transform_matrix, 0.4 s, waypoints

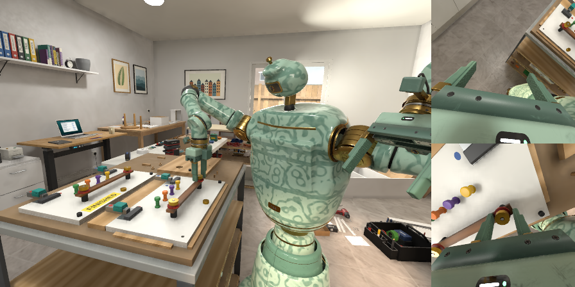R 398 -185 85, 0 0 -100, -93 -36 0, 41. L 370 372 254, 54 -22 -81, -38 -92 -1, 110. Base. Camera 809 489 376, -57 -80 -20, -81 58 2
right matrix: 0.360 -0.933 -0.003 0.398 -0.933 -0.360 0.002 -0.185 -0.003 0.002 -1.000 0.085; gripper: 0.041
left matrix: 0.748 -0.381 0.543 0.370 -0.313 -0.925 -0.217 0.372 0.585 -0.008 -0.811 0.254; gripper: 0.110
base: 0.000 0.000 0.000

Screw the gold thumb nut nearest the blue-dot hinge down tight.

right matrix: 0.393 -0.919 -0.004 0.397 -0.919 -0.393 0.008 -0.184 -0.009 0.001 -1.000 0.086; gripper: 0.042
left matrix: 0.748 -0.381 0.544 0.370 -0.313 -0.925 -0.217 0.372 0.585 -0.007 -0.811 0.254
